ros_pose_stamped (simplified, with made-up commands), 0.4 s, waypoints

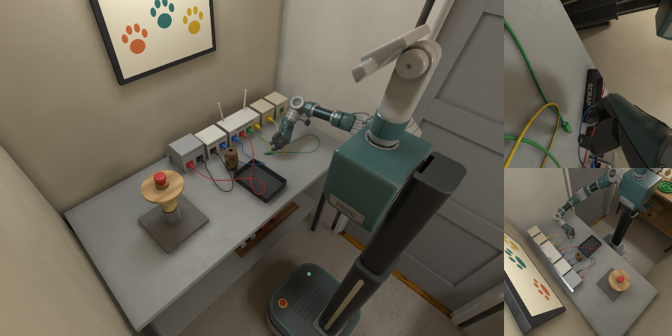R 538 -193 59, 44 54 -72, -78 63 0, 13, tips 15 27 125, 15 67 125, 6 43 74, -10 40 66, -21 39 60. Base. Camera -91 598 961, 48 -49 -73, -70 -71 2
pose: {position: {x: 0.5382, y: -0.1934, z: 0.0589}, orientation: {x: -0.400, y: 0.836, z: 0.162, w: 0.339}}
gripper: {position: 0.0135}
thumb: {thumb_x: 0.0146, thumb_y: 0.0268, thumb_z: 0.1248}
index: {index_x: 0.0152, index_y: 0.0672, index_z: 0.1252}
middle: {middle_x: 0.0061, middle_y: 0.0433, middle_z: 0.0741}
ring: {ring_x: -0.0100, ring_y: 0.0405, ring_z: 0.0656}
little: {little_x: -0.0213, little_y: 0.0391, little_z: 0.0598}
base: {forward: 0.0000, left: 0.0000, turn_left: 0.000}

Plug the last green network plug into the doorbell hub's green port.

pose: {position: {x: 0.5444, y: -0.1931, z: 0.0089}, orientation: {x: -0.416, y: 0.824, z: 0.176, w: 0.343}}
gripper: {position: 0.0138}
thumb: {thumb_x: 0.0152, thumb_y: 0.0275, thumb_z: 0.1244}
index: {index_x: 0.0149, index_y: 0.0679, index_z: 0.1251}
middle: {middle_x: 0.0057, middle_y: 0.0441, middle_z: 0.0734}
ring: {ring_x: -0.0100, ring_y: 0.0404, ring_z: 0.0657}
little: {little_x: -0.0207, little_y: 0.0393, little_z: 0.0594}
base: {forward: 0.0002, left: 0.0001, turn_left: 0.000}
